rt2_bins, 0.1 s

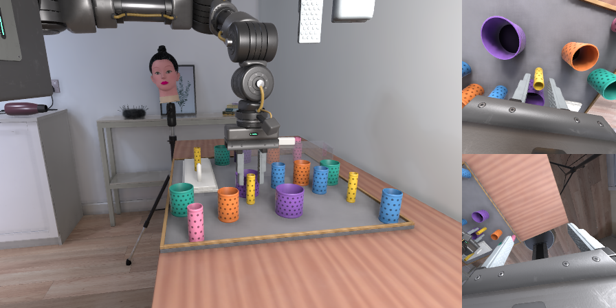R 574 -136 1134, 0 0 -100, 0 -100 0, 110. L 522 228 868, 0 0 -100, -98 -21 0, 35. Camera 517 -375 1094, -6 96 -27, 100 6 -1

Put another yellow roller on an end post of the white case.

0 128 128 128 128 128 128 0 128 128 128 128 128 128 175
